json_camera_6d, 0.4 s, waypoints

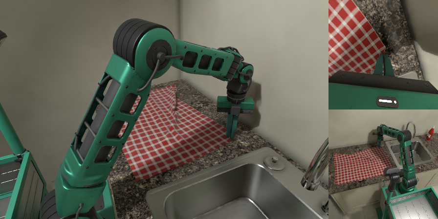R 276 103 820, 5 86 51, 98 7 -20, 5. Camera 1444, -5 -86 -51
{"arm": {"position": [0.276, 0.103, 0.820], "rotation": [0.204, -0.511, 0.835, 0.978, 0.066, -0.198], "gripper": 0.005}}

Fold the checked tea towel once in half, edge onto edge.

{"arm": {"position": [0.263, 0.104, 0.823], "rotation": [0.204, -0.510, 0.836, 0.978, 0.066, -0.198], "gripper": 0.000}}
